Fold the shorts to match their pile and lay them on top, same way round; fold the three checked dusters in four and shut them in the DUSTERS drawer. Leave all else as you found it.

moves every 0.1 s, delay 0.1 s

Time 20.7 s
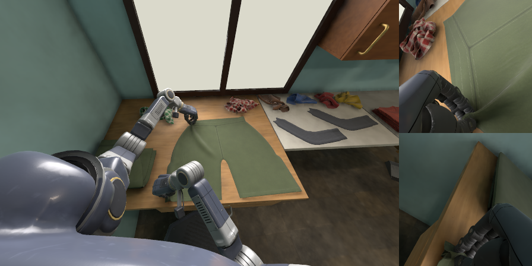C552 R468659281500600500400500501000t514535623i521547625m503546625r487547622l472549609e535635227 L490659386501600501403501474000t515460624i520444626m505446625r487451621l472449609e438610310 E518552

hold
Rt505534483
Ri497480489
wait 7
R501496499 L500500498
R503489499 L501496498
R504481499 L502490499
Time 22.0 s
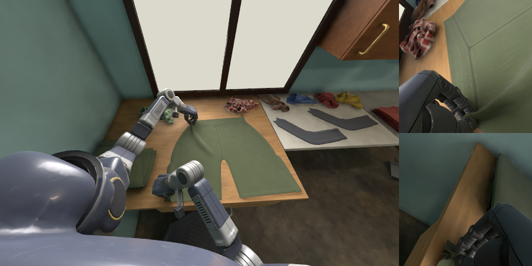C552 R468658281500600500400500501000t514536623i522547625m503546625r487547622l472549609e534635226 L490658386500600500403501475000t515460624i520444626m505445625r487451621l472449609e438610310 E518552

R504474499 L503484500
R506471499 L504482499
R508471500 L505483499
R509472500e486494506 L505485500
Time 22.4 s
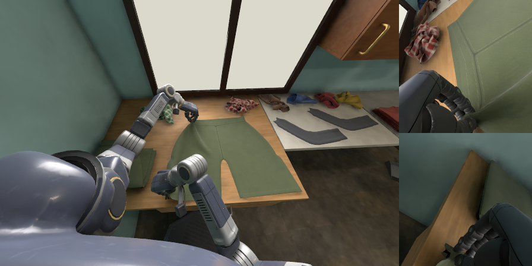C552 R470646281500600500400500501000t514536623i522547625m503546625r487547622l472549609e531634228 L491652386500600500403500475000t515460624i520444626m505446625r487451621l472449609e438609311 E518552

R509473500e485493506 L506485500
R510474500e487493507 L507485499
R513475500 L508486499
R515475500500500500500 L508487500
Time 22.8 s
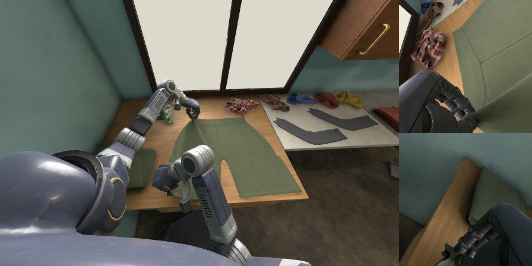C552 R475635282500600500400500501000t514536623i522547625m503546625r487547622l472549609e526631231 L494646386500600500403500474000t515460624i520444626m505446625r487451621l472449609e438607312 E518552

R515476500500500501500 L508487500
R515479500500500502500 L508488500
R514481501500500503500e510501521 L508489499
R515481501500500503500e531507533 L508490499
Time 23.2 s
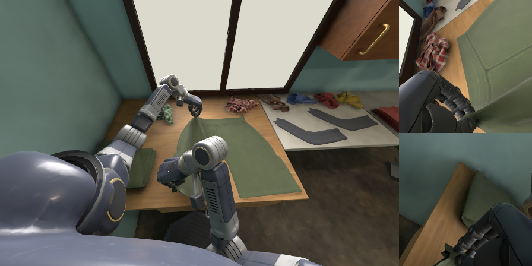C552 R481625282497600500400497501000t514536623i522547625m503546625r487547622l472549609e522629235 L497641386500600500403500475000t515460624i520444626m505446625r487451621l472449609e440605314 E518552

R518482500500500503500e540506536 L509490500
R519482500500500503500e538502532 L510490500
R521482500499500503500e535499528 L511489500
R522482500499500504500e533497525 L512489500
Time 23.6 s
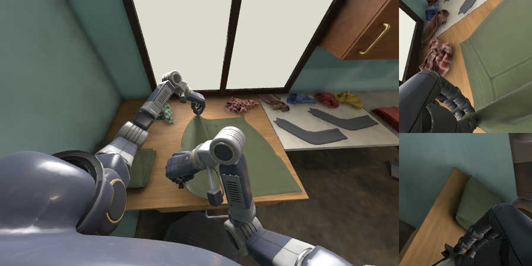C552 R488616283493600501400493501000t514536623i522547625m503546625r487547622l472549609e537631249 L501637386500600500403500475000t515460624i520444626m505446625r487451621l472449609e441603316 E518552

R523483501500500504500e531496521 L512490499
R524484501500500504500e530495517 L512491499
R525484501500500504500e529494514 L513491500
R526485501500500503500e527494512 L514491500
